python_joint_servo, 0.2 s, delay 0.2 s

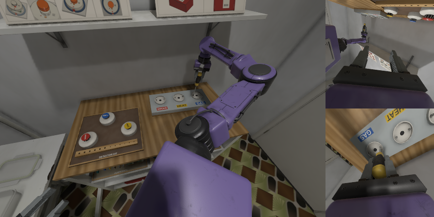R joints 61 124 108 77 -39 -107 62, 167 -758 213, 0 0 -100, 96 29 0, 30. L joints 79 74 76 122 14 -47 -103, 396 81 194, 0 -100 -6, 100 0 -1, 60. Torso joints 803. Base. Head -62 49. Camera 86 -69 646, 30 -58 -76, -89 -46 0
right.servo_j([1.063, 2.172, 1.893, 1.342, -0.680, -1.861, 1.076])
right.gripper.move(0.030)
left.servo_j([1.387, 1.283, 1.323, 2.125, 0.245, -0.827, -1.792])
left.gripper.move(0.060)
torso.move(0.803)
base.move(0.000, 0.000, 0.000)
head.move(-1.091, 0.856)

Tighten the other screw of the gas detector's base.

right.servo_j([1.324, 2.121, 1.841, 1.324, -0.765, -2.047, 0.171])
right.gripper.move(0.020)
left.servo_j([1.387, 1.282, 1.323, 2.124, 0.245, -0.827, -1.792])
